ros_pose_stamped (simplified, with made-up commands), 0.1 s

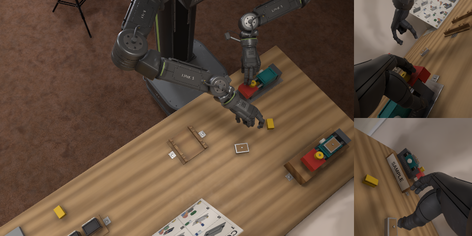R 607 -205 926, 37 0 -93, 80 51 32, 62, tips 12 2 105, 20 76 105, 5 76 105, -9 34 55, -18 32 50. L 444 -67 879, 29 -17 -94, -81 48 -34, 59, tips 13 -5 105, 21 -74 105, 8 -78 106, -8 -34 55, -18 -33 50. Base. Camera 790 -658 1955, -31 23 -92, 59 80 0
right_pose: {position: {x: 0.6071, y: -0.2052, z: 0.9258}, orientation: {x: 0.487, y: 0.853, z: 0.093, w: 0.161}}
right_gripper: {position: 0.0617}
right_thumb: {thumb_x: 0.0120, thumb_y: 0.0020, thumb_z: 0.1045}
right_index: {index_x: 0.0202, index_y: 0.0762, index_z: 0.1054}
right_middle: {middle_x: 0.0055, middle_y: 0.0764, middle_z: 0.1052}
right_ring: {ring_x: -0.0085, ring_y: 0.0341, ring_z: 0.0550}
right_little: {little_x: -0.0178, little_y: 0.0323, little_z: 0.0497}
left_pose: {position: {x: 0.4436, y: -0.0674, z: 0.8786}, orientation: {x: -0.487, y: 0.856, z: -0.150, w: 0.086}}
left_gripper: {position: 0.0590}
left_thumb: {thumb_x: 0.0126, thumb_y: -0.0046, thumb_z: 0.1046}
left_index: {index_x: 0.0208, index_y: -0.0743, index_z: 0.1050}
left_middle: {middle_x: 0.0084, middle_y: -0.0780, middle_z: 0.1055}
left_ring: {ring_x: -0.0080, ring_y: -0.0342, ring_z: 0.0549}
left_little: {little_x: -0.0179, little_y: -0.0327, little_z: 0.0501}
base: {forward: 0.0000, left: 0.0000, turn_left: 0.000}

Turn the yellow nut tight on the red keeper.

right_pose: {position: {x: 0.6068, y: -0.2047, z: 0.9259}, orientation: {x: 0.487, y: 0.853, z: 0.093, w: 0.161}}
right_gripper: {position: 0.0621}
right_index: {index_x: 0.0202, index_y: 0.0760, index_z: 0.1055}
right_middle: {middle_x: 0.0055, middle_y: 0.0763, middle_z: 0.1052}
right_ring: {ring_x: -0.0086, ring_y: 0.0341, ring_z: 0.0551}
right_little: {little_x: -0.0174, little_y: 0.0324, little_z: 0.0497}
left_pose: {position: {x: 0.4492, y: -0.0463, z: 0.8783}, orientation: {x: -0.489, y: 0.855, z: -0.149, w: 0.086}}
left_gripper: {position: 0.0543}
left_thumb: {thumb_x: 0.0130, thumb_y: -0.0044, thumb_z: 0.1051}
left_index: {index_x: 0.0207, index_y: -0.0740, index_z: 0.1050}
left_middle: {middle_x: 0.0058, middle_y: -0.0689, middle_z: 0.1043}
left_ring: {ring_x: -0.0080, ring_y: -0.0342, ring_z: 0.0545}
left_little: {little_x: -0.0178, little_y: -0.0327, little_z: 0.0502}
base: {forward: -0.0001, left: 0.0000, turn_left: 0.000}
